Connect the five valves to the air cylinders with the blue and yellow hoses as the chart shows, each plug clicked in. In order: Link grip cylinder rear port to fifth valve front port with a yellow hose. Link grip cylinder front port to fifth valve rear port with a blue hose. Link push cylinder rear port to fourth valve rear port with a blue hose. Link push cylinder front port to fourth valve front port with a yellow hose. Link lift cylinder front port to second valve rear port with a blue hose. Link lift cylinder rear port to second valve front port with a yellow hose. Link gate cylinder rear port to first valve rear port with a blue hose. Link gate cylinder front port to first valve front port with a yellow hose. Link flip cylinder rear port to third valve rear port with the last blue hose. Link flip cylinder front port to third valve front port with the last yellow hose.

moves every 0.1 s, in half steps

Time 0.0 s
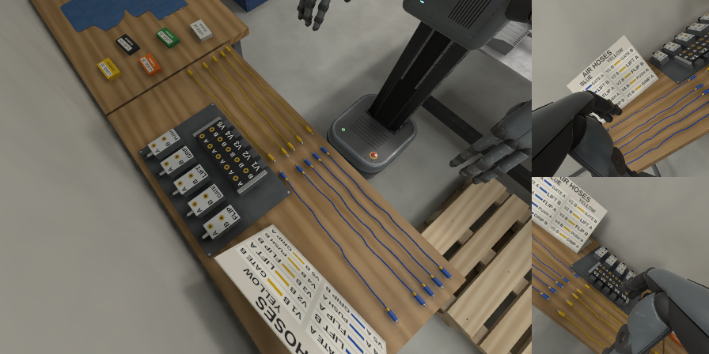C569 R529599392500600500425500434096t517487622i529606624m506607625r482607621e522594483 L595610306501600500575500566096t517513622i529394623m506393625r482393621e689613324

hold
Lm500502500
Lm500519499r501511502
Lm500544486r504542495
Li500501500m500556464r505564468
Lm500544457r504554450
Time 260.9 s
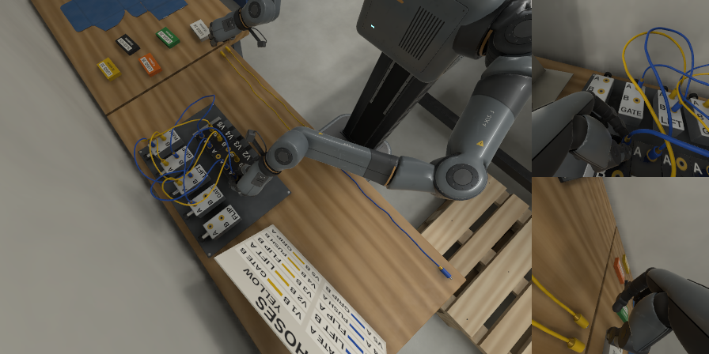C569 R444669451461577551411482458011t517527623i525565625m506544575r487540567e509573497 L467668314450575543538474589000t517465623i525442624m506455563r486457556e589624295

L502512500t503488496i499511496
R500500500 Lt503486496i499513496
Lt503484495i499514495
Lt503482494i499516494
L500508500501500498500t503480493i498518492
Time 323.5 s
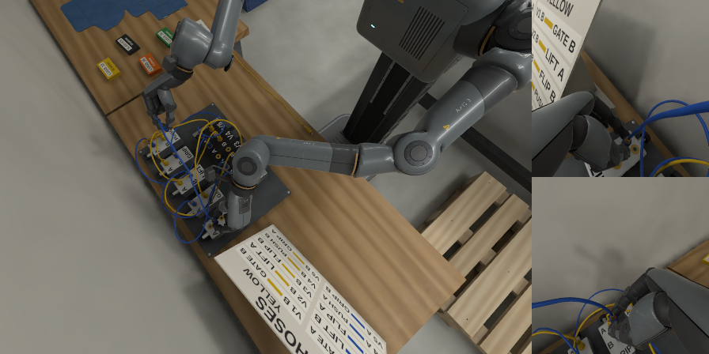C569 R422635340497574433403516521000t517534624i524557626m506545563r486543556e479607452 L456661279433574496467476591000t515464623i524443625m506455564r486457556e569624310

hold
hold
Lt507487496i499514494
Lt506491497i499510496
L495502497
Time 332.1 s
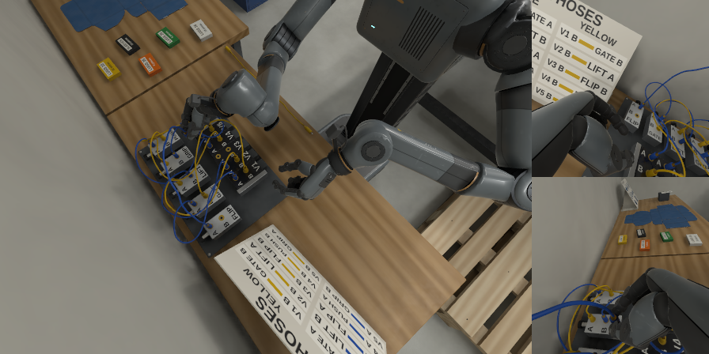C569 R440636334447572455454519586000t517534624i524557626m506545563r486543556e502639408 L500643305426555540529473592011t517473624i525435625m506456575r487460567e630630292

R572514507498536500500t504520493i498480491e622542420 L537512493500516508500
R577534509501536498500t504522492i498479490e634536427 L541512492498518509500
R564554509501532498500t505523491i498478490e597524459 L542512494498520509500
R541576506502522500500t504522492i498476489e547522498 L536510497500518508500
R516586506500512500500t504519493i498480491e508524523 L526508497500514506500
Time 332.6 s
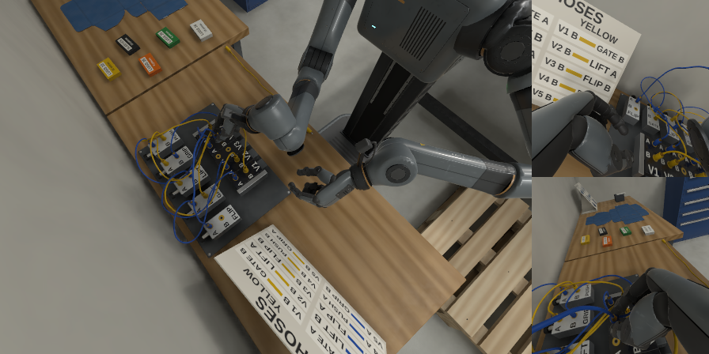C569 R457646336437572471480521596000t514535623i524556626m506545564r486543556e527647396 L511646303430549551546476586011t517473624i525435625m506456575r487460567e646623293

R503580503500504500500t504512496i499486494m500500499e489522530 L518506498499510504500
R500562502t505514495i499484493e484516527 L516506498499508504500
R502544500t505517495i498482492e485508520 L512504499501506504500
R502528500t505519494i498480491e487504514 L508502498500504502500
R500514502t505513497i499486495 L504500499
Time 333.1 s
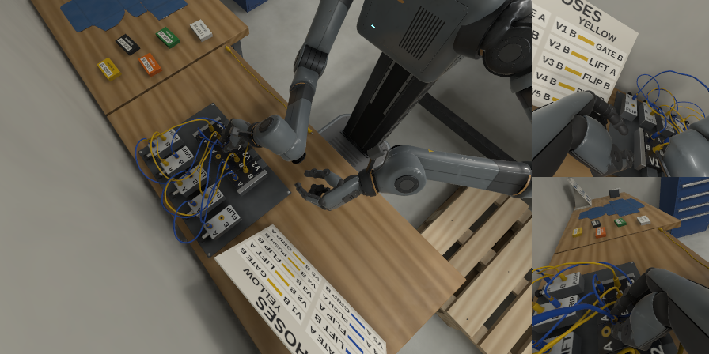C569 R457661336436572472482521596000t513535623i524555625m506545563r486543556e523651402 L515647303432547556552478582011t517473624i525435625m506456575r487460567e651619294

Rt505510498i499488496
hold
R500498500t505512497 L500500500
Ri499487495
hold
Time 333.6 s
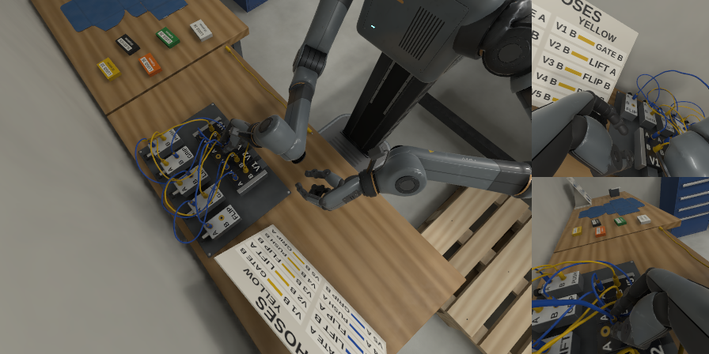C569 R457662336436572472481521596000t514534624i524556626m506545563r486543556e523651403 L515647303432547556553478582011t517473624i525435625m506456575r487460567e651619294

hold
hold
hold
R491502498493500498500
R482504494488500495500e487496505
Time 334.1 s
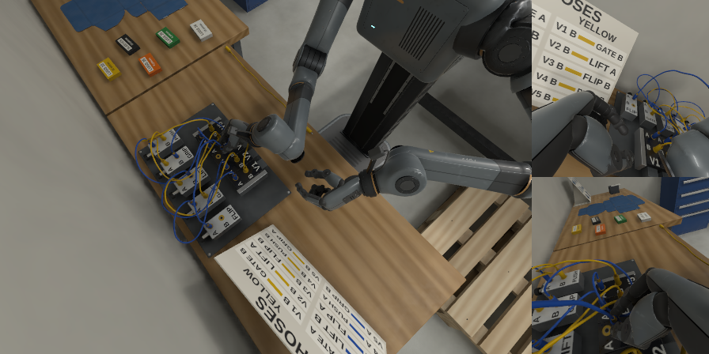C569 R456662336437572470482524595000t514534624i524556626m506545563r486543556e523651402 L515647303432547556553478582011t517473624i525435625m506456575r487460567e651619294

R476504494484500494500e478494510
R476506494484500494500e484496508
R480508495486500495500
R486508495491500496500
R493510498
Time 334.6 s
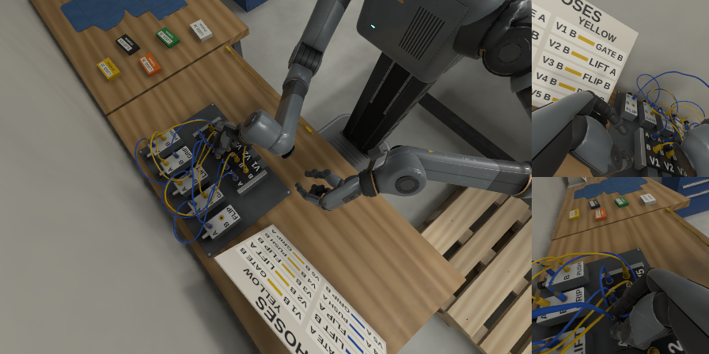C569 R451664334441571462483535592000t514534624i524556626m506545563r486543556e520650404 L515647303432547556553478582011t517473624i525435625m506456575r487460567e651619294

R498512500
R500512502
R500510500
R500510500
R500510500
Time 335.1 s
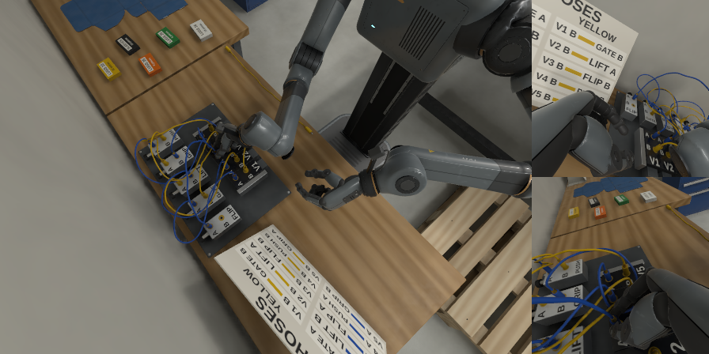C569 R451666334440571462483535592000t514534624i524555626m506545563r486543556e520650404 L515647303432547556553478582011t517473624i525435625m506456575r487460567e651619294

R500512500t504515496i499485494m500500501
R500514500500500500500t504517495i499483493
Rt504519494i498481492
Rt504521493i498480491
Rt505523492i498478490
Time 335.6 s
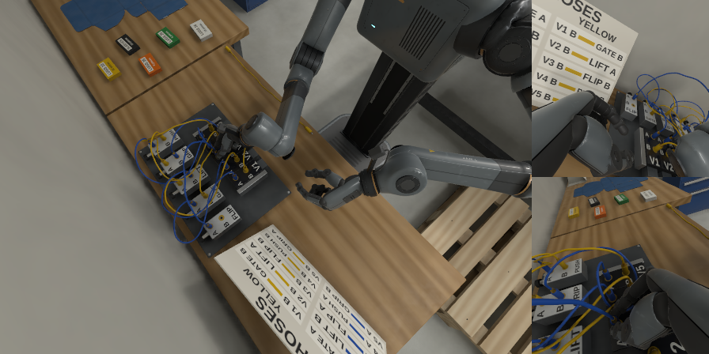C569 R451667334440570462483536592000t513534624i524554625m506545564r486543556e521651405 L515647303432547556553478582011t517473624i525435625m506456575r487460567e651619294

Rt506524491i498477489
hold
hold
hold
hold
hold
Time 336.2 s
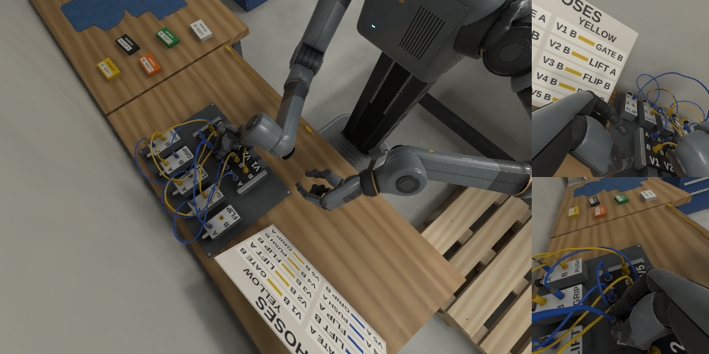C569 R451667334440570462483536592000t513534624i524554625m506545564r486543556e521651405 L515647303432547556553478582011t517473624i525435625m506456575r487460567e651619294

R496512501
R494514501
R494516501
R496520501
R496522501
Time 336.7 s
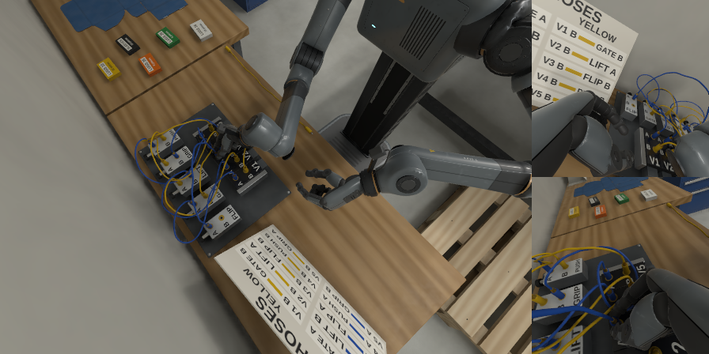C569 R451667334440570461482536592000t513533624i524553625m506545564r486543556e521651405 L515647303432547556553478582011t517473624i525435625m506456575r487460567e651619294

R496524501
R496526501
R496526501
R496526501
R496522501
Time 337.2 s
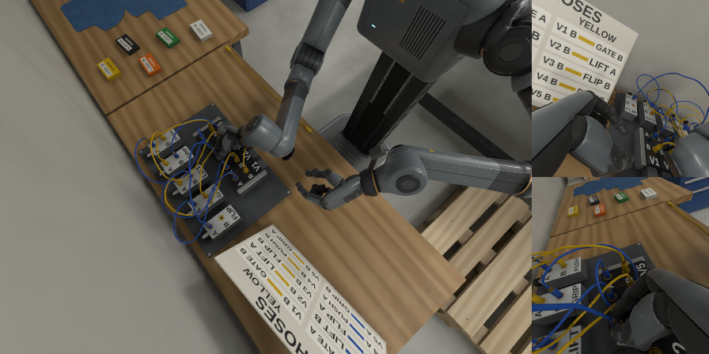C569 R451669334439569461482536592000t512533624i524552625m506545564r486543556e521651405 L515647303432547556553478582011t517473624i525435625m506456575r487460567e651619294

hold
hold
hold
hold
R496512501
R496504501
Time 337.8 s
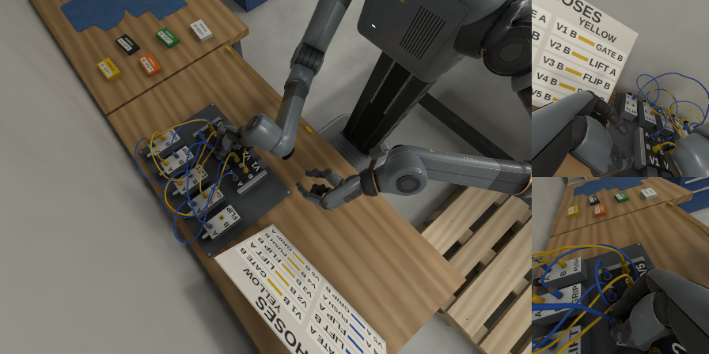C569 R451669334440570461483536592000t512533624i524552625m506545564r486543556e521652405 L515647303432547556553478582011t517473624i525435625m506456575r487460567e651619294

R496498499
R496494501i498479490
R498494500t506518494i499487493m500500502r500499503
R498494500t505505498i500501498m500500506r500497506
Rt505495500i501511500m500499510r500498506
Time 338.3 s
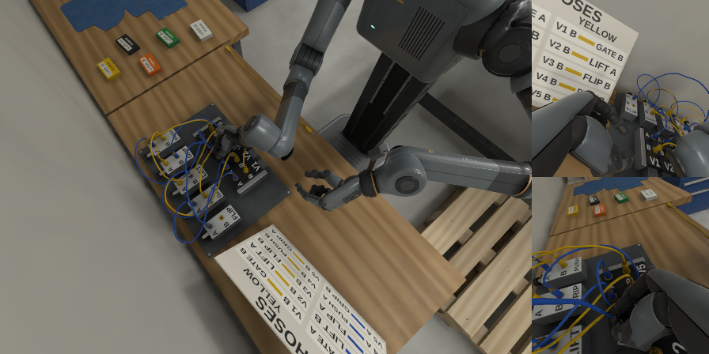C569 R450668334441571462483535592000t512534623i524556625m506545567r487541560e521651404 L515647303432547556552478582011t517473624i525435625m506456575r487460567e651619294

Rt505493500i501511500r500499506
Rt505493500i501511500r500500506
Ri501508500m500500502
Rt501499500
Rt499500500i500504500m500500501
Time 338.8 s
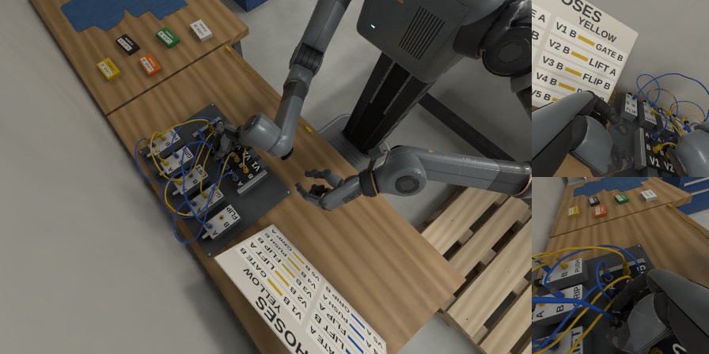C569 R450668334440571462483535592013t518527623i525568625m506544574r487540567e521651404 L515647303432547556553478582011t517473624i525435625m506456575r487460567e651619294

R507494504i500502500 L498502500497500497500
R517484508t499501500i500501500 L499502502492500492500
R521468511i500500501 L497502503486502487500
R521452509i500499501 L497506503483502484500
R514428507i500498501 L495506503481502480500
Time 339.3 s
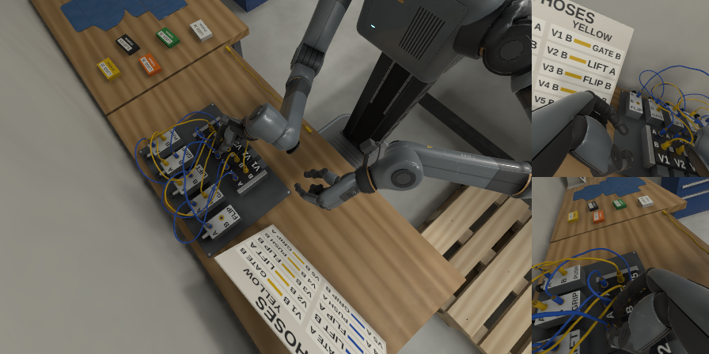C569 R455659336440571462483535592012t517527623i525568625m506544575r487540567e522652405 L515649303438559551551481584011t517473624i525435625m506456575r487460567e648616292

R505410505e510482466 L493508504478504477500
R489414521508492498500i500498500e526484463 L493508504475504475500
R478430543516484496500e524490473 L493510504475502475500
R466450560522480497500e504500499 L493508506478502479500
R460470570526478497500e486508518 L493506506481502482500
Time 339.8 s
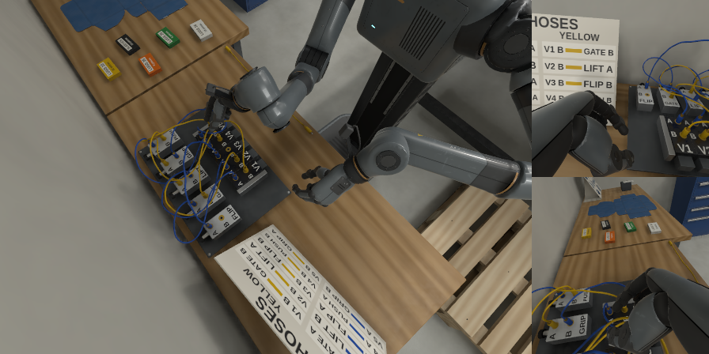C569 R450640346447576464472525593011t517527623i525565625m506544575r487540567e525649399 L513652303453580538550489586011t517473624i525435625m506456575r487460567e638615288

R457484573528476497500 L495506503483502484500
R459490572528474495500 L494506501484502485500
R460494572526474496500 L497506503486502487500
R460496570526474497500 L497506503486502487500
R460498570526476497500 L497504503486502487500
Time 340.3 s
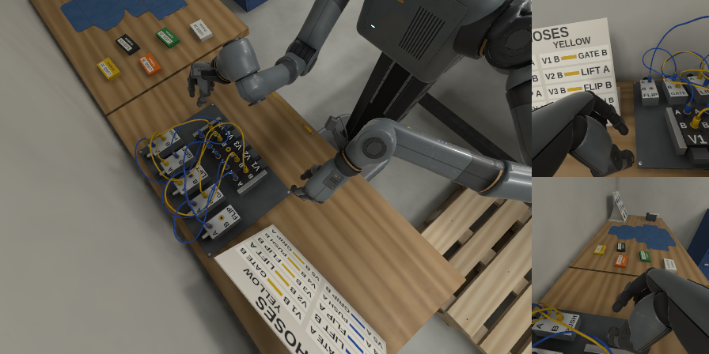C569 R439639365457586473451503587011t517527623i525565625m506544575r487540567e517653410 L513654303465590526551495586011t517473624i525435625m506456575r487460567e631615286

R460500572526476496500 L497504503488502486500
R460500570526474496500 L497506503489500488500
R462502569528474495500e473506563 L497506503489500488500
R462504569526476497500e475506564 L496506507487502489500
R462508569526476497500e481506565 L496506507487502489500
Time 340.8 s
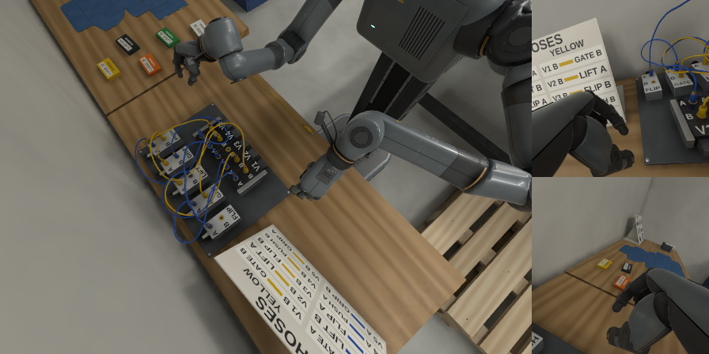C569 R429640384465593486432485572011t517527623i525565625m506544575r487540567e510655426 L512656304475596516551499586011t517473624i525435625m506456575r487460567e623616286

R463514567526474496500 L496506509489502488500
R465516565526474496500 L499508511489500488500
R466522562526476496500 L498508515489500488500
R468530560526476497500 L499510519489502488500
R469542555526474497500 L498510525487502489500
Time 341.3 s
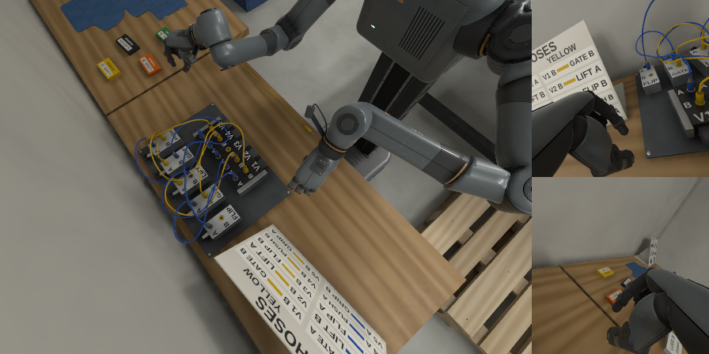C569 R420646401470595502417472548011t517527623i525565625m506544575r487540567e508656442 L512658307486599506552502585011t517473624i525435625m506456575r487460567e615617286

R470554551526474496500 L498512533487502489500
R476570545526476496500e515504566 L499512546489502488500
R484582541526476496500 L502516555488502486500
R497578544526474497500 L505516561486502485500
R512564547526474497500 L508514564483502484500
